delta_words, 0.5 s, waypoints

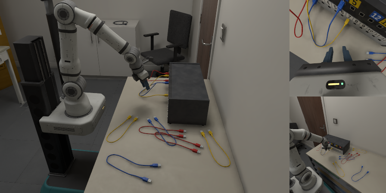R -1 626 1174, 31 93 20, 52 1 -85, 30. Base. Camera 745, -1 51 86, 100 1 0

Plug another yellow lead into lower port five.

R left 101 down 62 near 154 tipaway 4 ccw 29 tipright 5 B500500500
